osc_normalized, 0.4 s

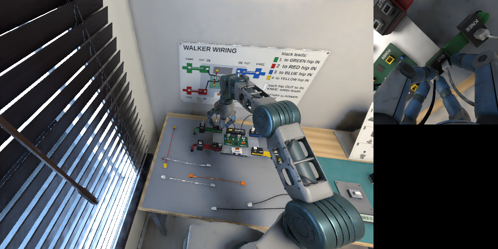R 658 118 116, 1 0 -100, 100 4 1, 2, tips 0 -13 157, 46 0 159, 0 8 157, -28 0 160. Base. Camera 16 178 807, 65 13 -75, 19 -98 0

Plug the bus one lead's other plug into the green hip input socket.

[0.000, -0.003, -0.001, 0.000, 0.000, 0.000, 1.00, 0.000, 0.000, 0.000, 0.000, 0.000, 0.000, 0.000, 0.000, 0.000, 0.000, 0.000, 0.000, 0.000, 0.000, 0.000]
